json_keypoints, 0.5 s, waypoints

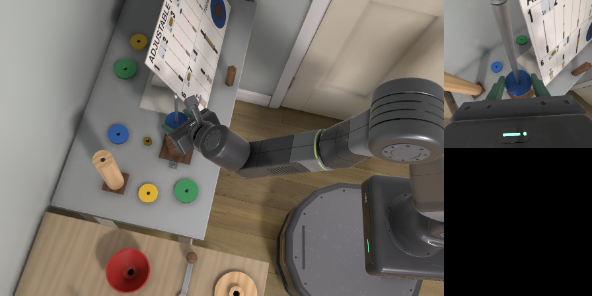R 695 -186 183, 50 -52 -69, -72 -69 0, 56. Camera 634 228 1132, -5 -35 -94, -99 -7 8
{"arm": {"points": [635.8, -124.1, 266.2, 722.9, -160.3, 182.8, 668.0, -212.7, 182.8]}}

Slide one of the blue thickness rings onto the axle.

{"arm": {"points": [635.2, -124.9, 204.7, 718.9, -164.1, 121.4, 671.4, -209.8, 121.2]}}
